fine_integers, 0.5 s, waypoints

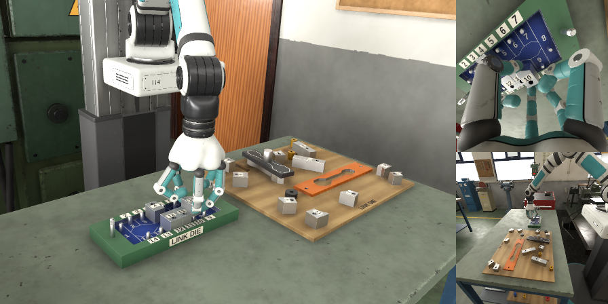R 588 -232 61, -2 0 -100, 100 6 -2, 26, tips 0 -38 146, 26 -8 108, 7 11 145, -8 9 146, -25 -9 108. Base. Camera 1150 -684 457, -68 64 -36, 67 74 6
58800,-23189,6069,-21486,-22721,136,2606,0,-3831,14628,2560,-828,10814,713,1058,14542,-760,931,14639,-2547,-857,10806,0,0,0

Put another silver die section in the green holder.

58819,-23172,5025,-21484,-22722,142,1121,0,-2914,14362,2559,-822,10851,479,620,14270,-439,123,14205,-2547,-854,10843,-22,7,-2
